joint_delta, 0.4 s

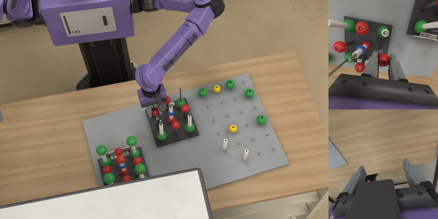R joints 156 -3 -23 77 42 -98 8, 528 -363 1089, 0 0 -100, 0 -100 0, 94. L joints 131 47 55 109 81 90 35, 502 207 937, 14 2 -99, 16 -99 1, 29. Torso joints 648. Base. Camera 1349 203 2542, -47 2 -88, 12 99 -4

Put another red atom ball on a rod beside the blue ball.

L498507492498494497498490 B500500500
